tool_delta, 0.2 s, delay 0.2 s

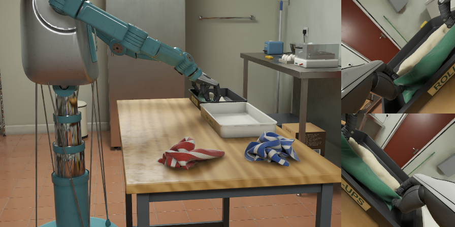R 176 402 2098, 12 99 1, 97 -12 19, 0, tips 16 43 122, 22 57 125, 4 55 124. L 145 400 2335, 12 99 2, -99 12 -5, 0, tips 16 -43 122, 20 -59 125, 4 -56 123. Base. Camera 437, 0 21 98, 100 1 0

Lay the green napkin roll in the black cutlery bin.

R500498510502500500501t501512495i499489496m500497499 L500501509497500500500t501490496i500510496m500501500
